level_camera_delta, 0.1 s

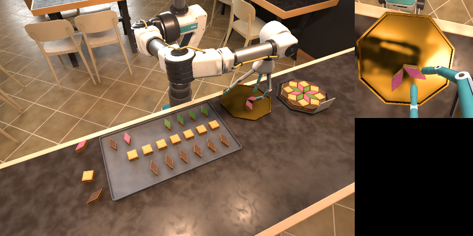R 329 672 694, 0 100 0, 100 0 7, 112, tips 0 -138 177, 21 12 200, -21 12 200. Base. Camera 721, -3 77 64, 100 4 0

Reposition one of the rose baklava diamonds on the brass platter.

R501508500499501500501t500501500i500500500m500500500 B500500500
